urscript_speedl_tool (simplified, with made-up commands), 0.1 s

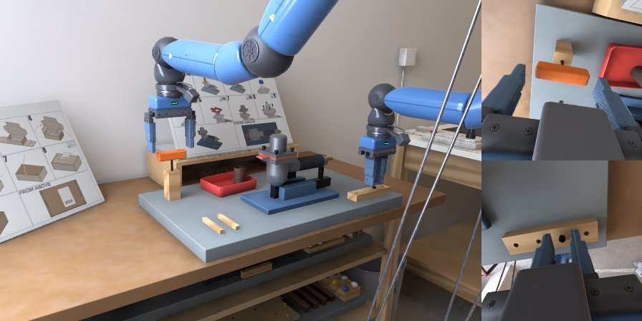R 371 348 1089, 0 100 0, 84 0 55, 24. L -170 246 1026, 0 100 0, 83 0 55, 94. Base. Camera 419, 1 27 96, 100 -2 0

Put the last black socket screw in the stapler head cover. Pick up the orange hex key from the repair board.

right: speedl(in_tool([0.007, -0.007, 0.013, 0.00, 0.00, 0.00]), a=5)
right: rq_move(189)
left: speedl(in_tool([-0.002, 0.008, 0.079, 0.00, 0.00, 0.00]), a=5)
left: rq_move(0)
set_base([0.000, 0.000, 0.00])
